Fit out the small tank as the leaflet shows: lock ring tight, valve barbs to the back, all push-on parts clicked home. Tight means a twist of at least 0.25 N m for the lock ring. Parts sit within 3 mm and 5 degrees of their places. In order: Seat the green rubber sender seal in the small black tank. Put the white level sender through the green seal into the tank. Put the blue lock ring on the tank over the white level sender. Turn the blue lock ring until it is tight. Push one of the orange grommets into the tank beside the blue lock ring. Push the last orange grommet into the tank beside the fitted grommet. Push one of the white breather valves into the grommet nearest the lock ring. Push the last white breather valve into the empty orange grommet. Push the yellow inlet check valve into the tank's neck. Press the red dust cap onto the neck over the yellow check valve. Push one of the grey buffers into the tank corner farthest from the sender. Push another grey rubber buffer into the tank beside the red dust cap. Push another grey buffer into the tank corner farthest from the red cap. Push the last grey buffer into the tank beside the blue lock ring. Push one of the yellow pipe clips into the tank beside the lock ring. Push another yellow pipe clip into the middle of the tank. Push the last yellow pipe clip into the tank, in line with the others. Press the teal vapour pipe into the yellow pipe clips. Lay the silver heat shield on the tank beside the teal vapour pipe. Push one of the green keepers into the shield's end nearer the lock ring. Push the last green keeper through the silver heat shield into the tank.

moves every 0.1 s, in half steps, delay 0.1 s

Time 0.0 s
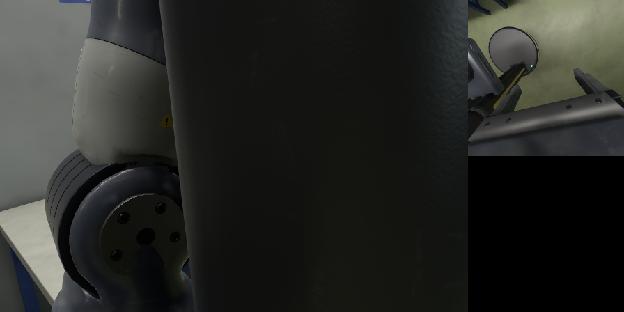C515 R558527378501600500573499568110e488443337

hold
B501498500
B502494500
R500500502 B505489500
R500500502 B508483500
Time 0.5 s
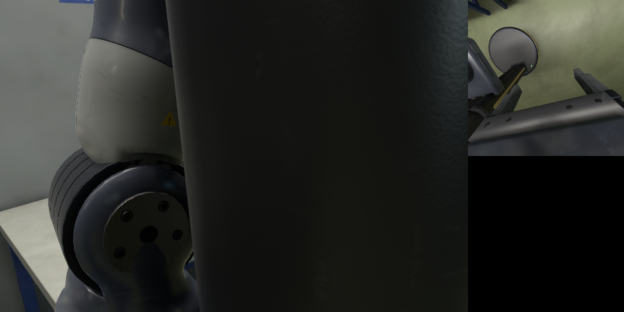C515 R558527379501600500573499568110e489443338

B510476499
B512471499
B514466499
B516461499
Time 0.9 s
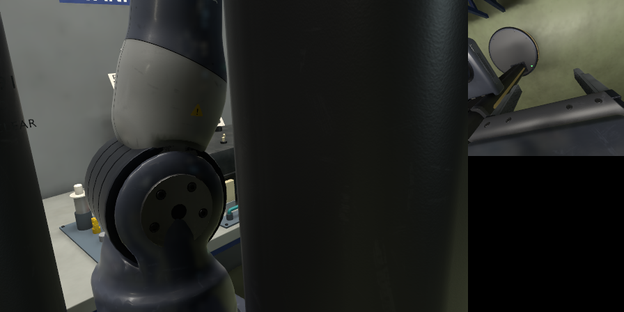C515 R564527390501600500574499568110e493443348

B519455499
B521451499
B522448499
B523445499
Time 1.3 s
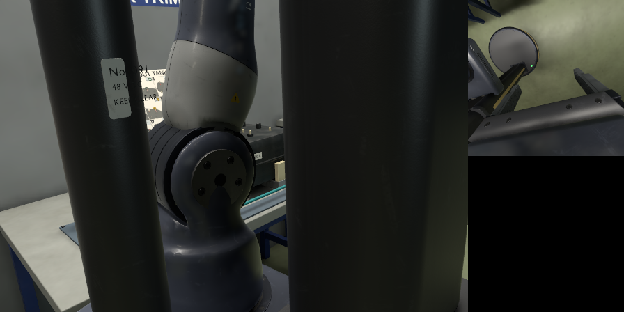C515 R573527410501600500574499567110e501443366

B524442499
B525439499
B527436499
B528435499
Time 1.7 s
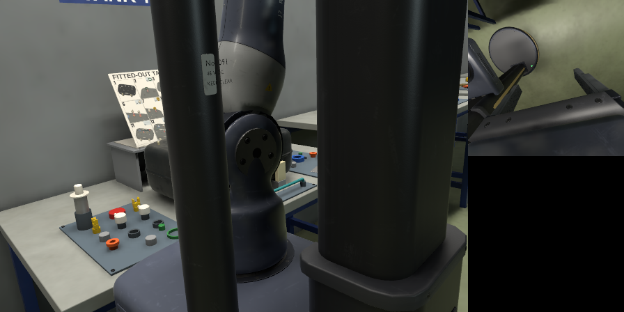C515 R585527435501600500574499567110e513443391

B529433498
B529432498
B528433499
B528433499
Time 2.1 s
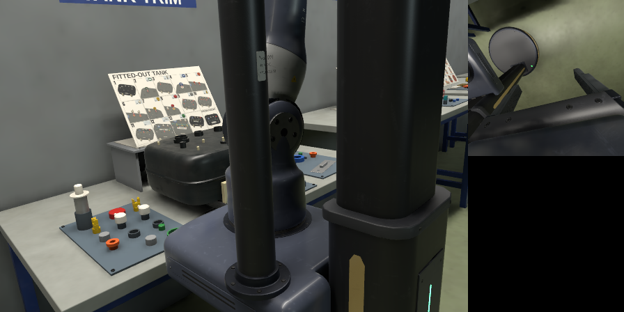C515 R598527464501600500574500567110e526443420

B528433498
B527435498
B526437499
B526438499
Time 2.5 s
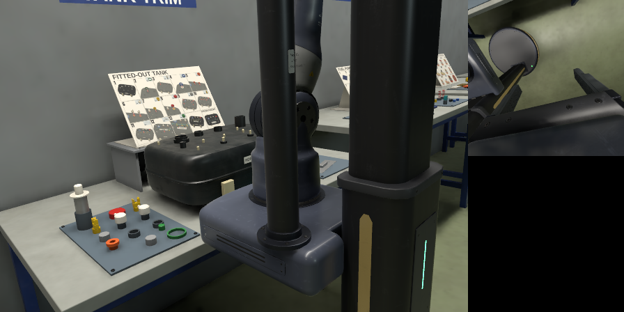C515 R612527491501600500575500567110e540443448

B525441499
B524444499
B522449499
B519453499
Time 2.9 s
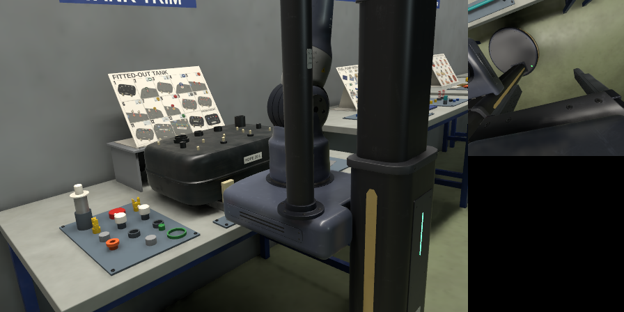C515 R624527516501600500575500566110e552443473

B518457499
B516462499
B514468499
B512472500
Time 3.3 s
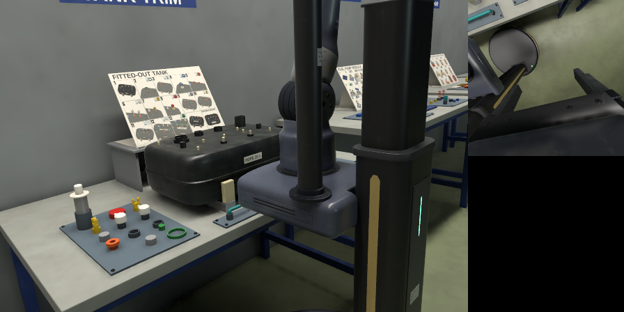C515 R632527533501600500575500566110e561443492

B509477500
B507483499
B505489499
hold
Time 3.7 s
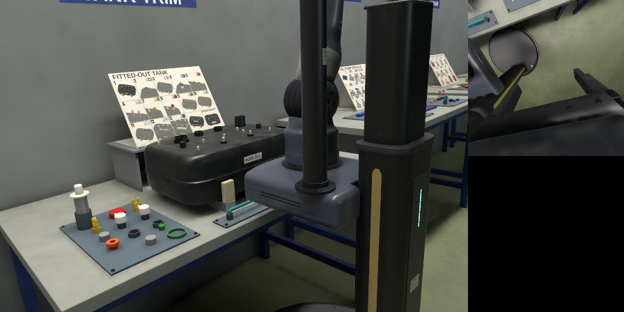C515 R637527541500600500575500566110e565443502

hold
hold
hold
hold
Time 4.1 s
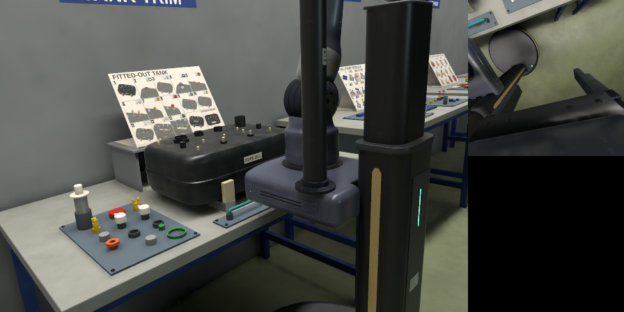C515 R637527542501600500575499566110e566443503

R484500514
R464500528
R443500545
R427500557
R415500563
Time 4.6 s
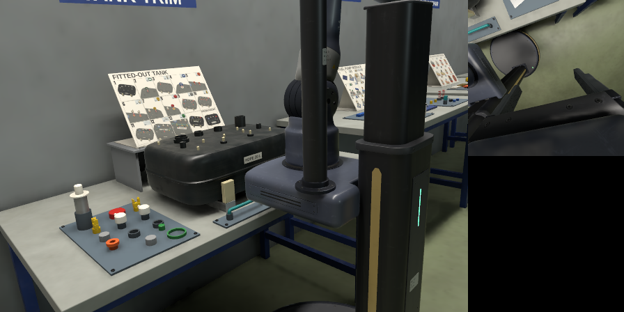C515 R630527548501600500575499566110e563442503

R409500561500500502500
R409500557
R409500555
R405502553
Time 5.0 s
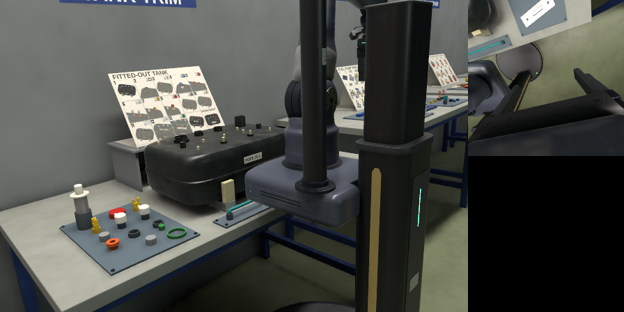C515 R611527561500600500575500566110e557442502

R401502549
R401502543500500500500
R399502539
R398502535
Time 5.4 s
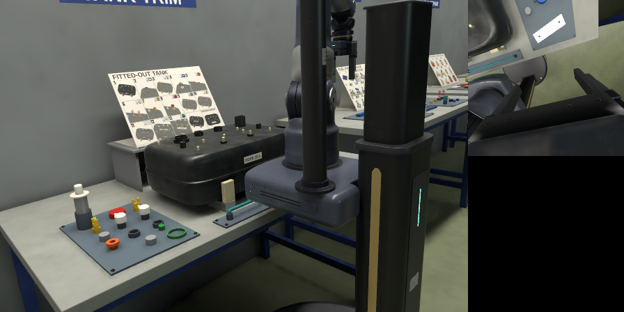C515 R590527572501600500575500566110e552441502

R396504529
R392504524
R392504518
R392504510
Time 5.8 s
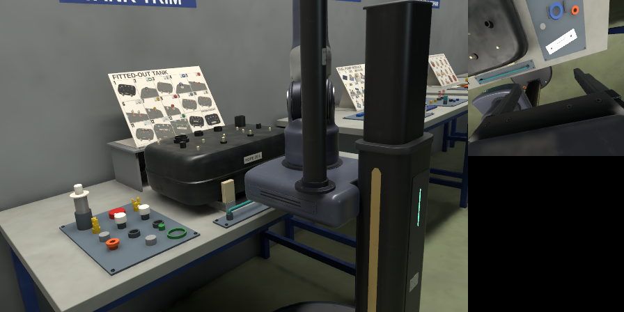C515 R568528579501600500575499566110e550441502

R390504504
R392504498
R392504492
R394504485
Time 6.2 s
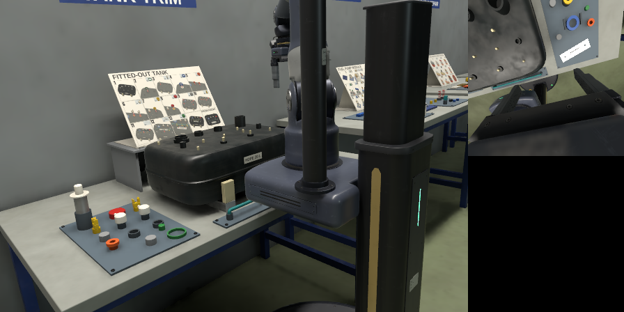C515 R547529580501600500575499566110e547441501

R394506479
R396506471
R396506465
R399506461
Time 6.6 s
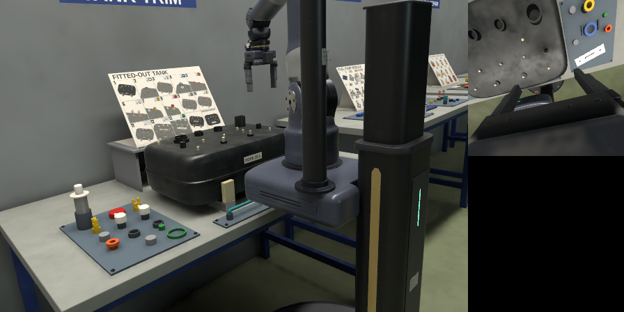C515 R521530576501600500575499566110e545441501

R401506457
R403506453
R405506449
R407506443
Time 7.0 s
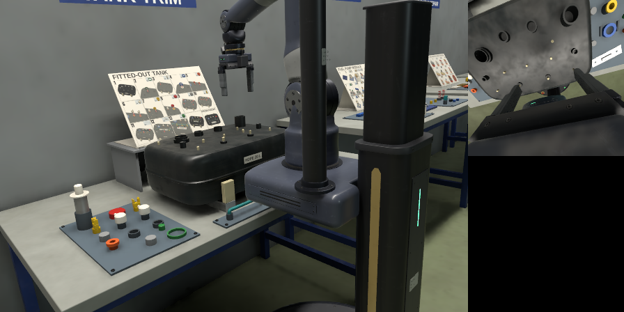C515 R499532567500600500575499566110e542441501

R409508439
R411508437500500500500
R413506437
R419506435
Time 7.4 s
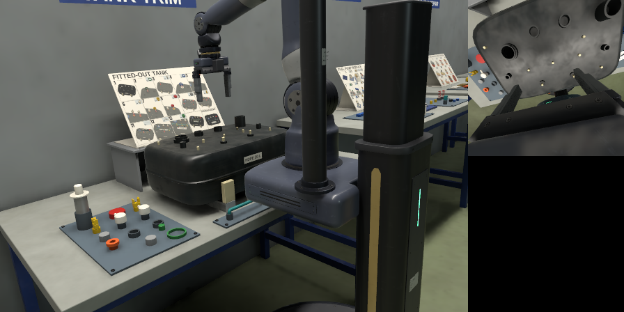C515 R479533554501600501575499566110e537442502

R425506437
R441504449
R459502463
R482500482
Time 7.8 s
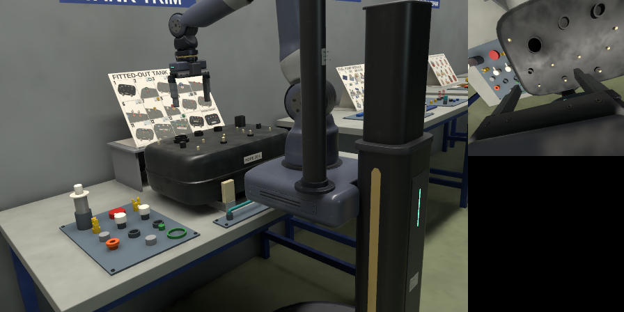C515 R463535541501600501575499566110e530443502

hold
R500500500
hold
R502500498
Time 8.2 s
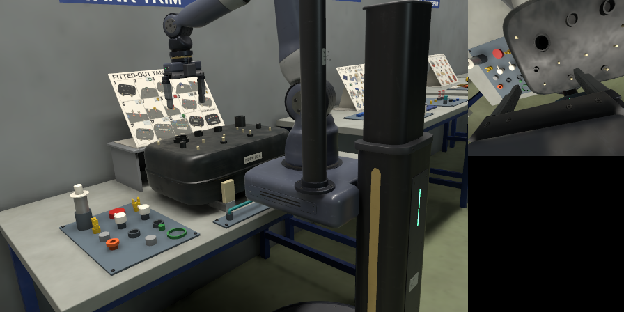C515 R461535539500600500575499566110e529443502

R500502486
R498508468500500502500
R495514444
R493520422500500502460
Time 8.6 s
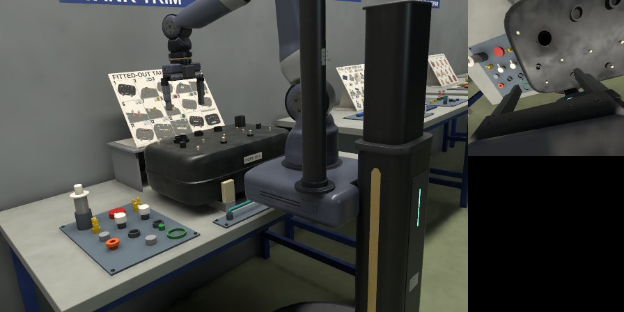C515 R460536534500600500575500566110e530443501

R491524408500500500460
R489528402500500500461
R489536402
R491544404
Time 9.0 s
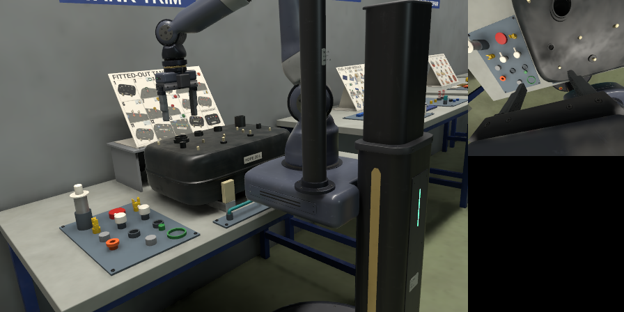C515 R457541517500600501575500566087e530442497

R491550410
R491558416
R491568422
R493574430
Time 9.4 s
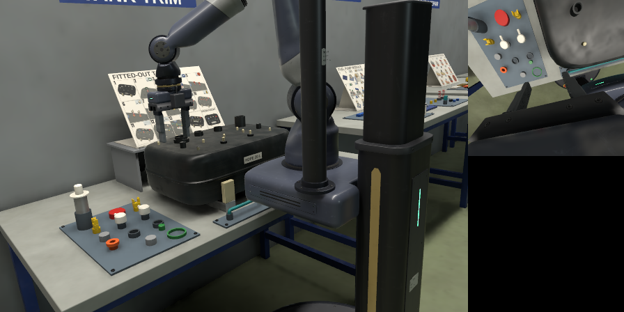C515 R455552496499600501575500566066e524444493

R495584438
R495588450
R495596458
R496598466
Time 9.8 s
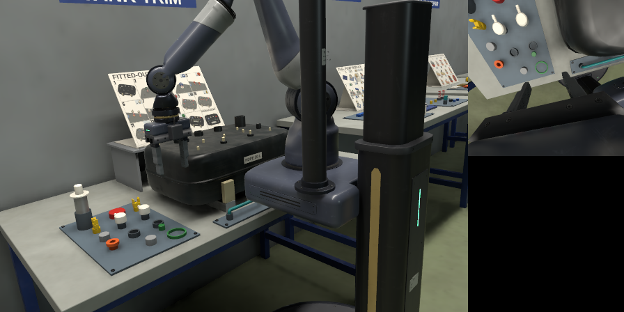C515 R453573481500600501575500566066e510449488

R498598474
R500600480
R500596488
R500588494
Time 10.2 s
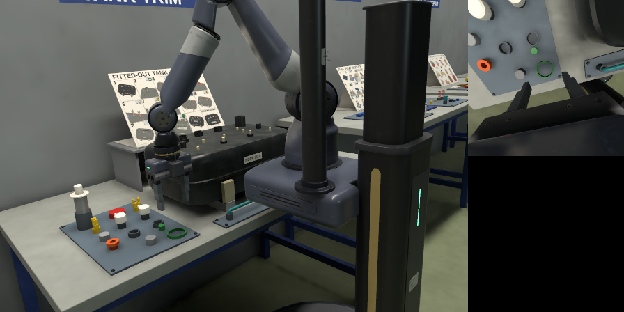C515 R452595476500600500575500566066e493459483

R502566498
R502546500
R502522502
hold
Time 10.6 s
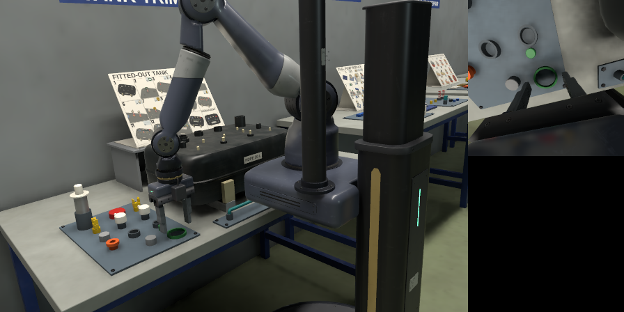C515 R452608475499600500575500566066e482469480

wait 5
R502498500
hold
R502498502
R502498502
hold
R502504500
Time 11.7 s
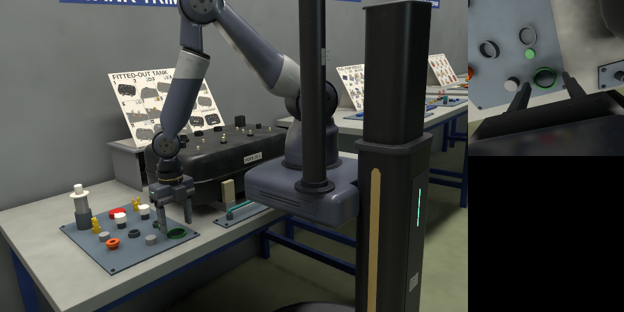C515 R452608475499600500575500566066e481470480

R500512498
R500516498
R500516498
R500512500
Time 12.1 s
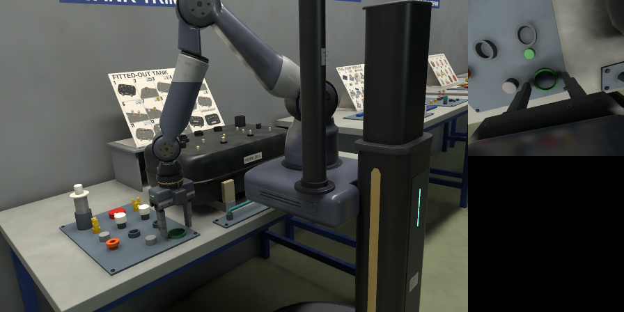C515 R452611475499600500575500566066e480472480

hold
hold
R502500500498500500460
R502500500498500500460
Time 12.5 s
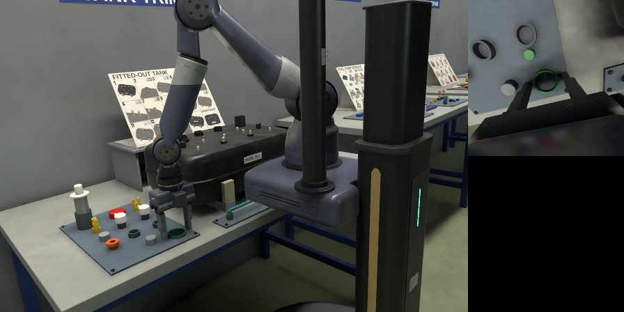C515 R452612475499600500575501566066e479473479

R502500502500500500460
R502498502500500500460
R502498500500500500460
R502500500500500500461
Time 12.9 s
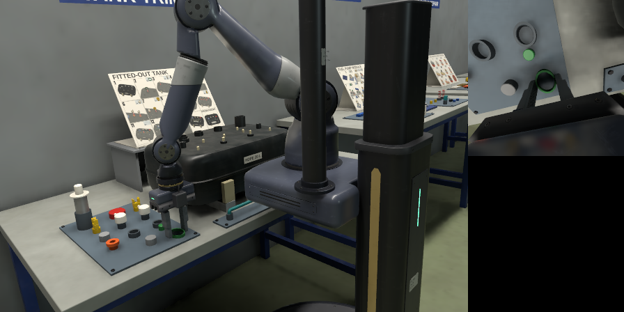C515 R452612475499600499575501566034e479473480

hold
hold
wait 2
R500482500
R500460502
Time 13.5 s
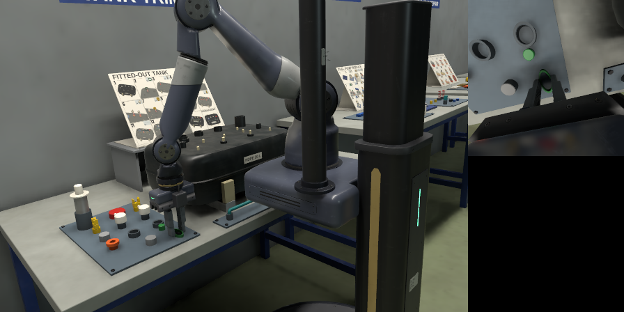C515 R452612475499600499575501566023e479473480

R502432504
R502412506
R502400510
R502396516
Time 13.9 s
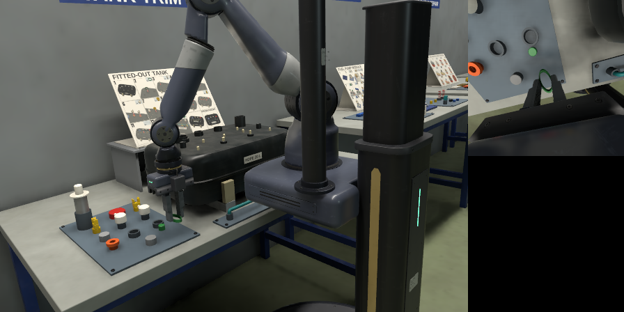C515 R452601475499600499575501566023e488463482

R500394526
R501398536
R501404548
R501412558
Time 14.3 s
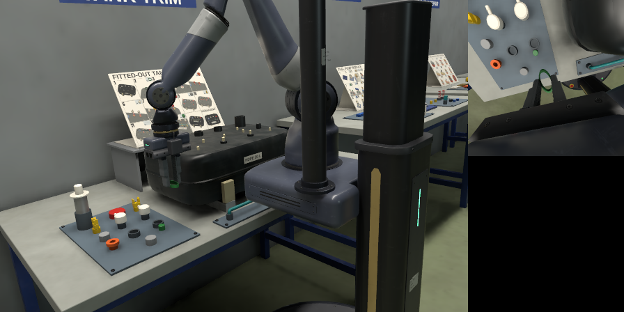C515 R452579480499600499575501566023e505451487

R499418572
R499430582
R499444592
R499458598
